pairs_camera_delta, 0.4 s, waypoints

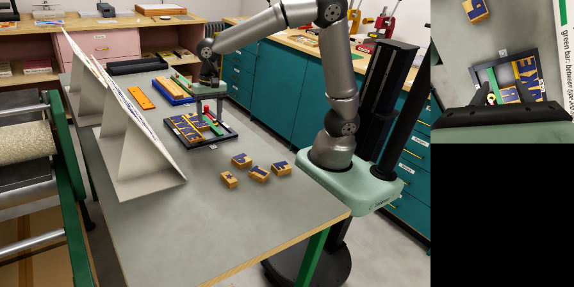R -19 -90 1020, 1 89 45, -95 15 -28, 58. Base. Camera 556, 5 -84 -54

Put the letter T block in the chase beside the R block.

position x=+63 y=+52 z=-75 rotation rx=+2.6 ry=+21.4 rz=+13.3 grip=+5 | base forward=+0 left=+0 turn_left=+0.0
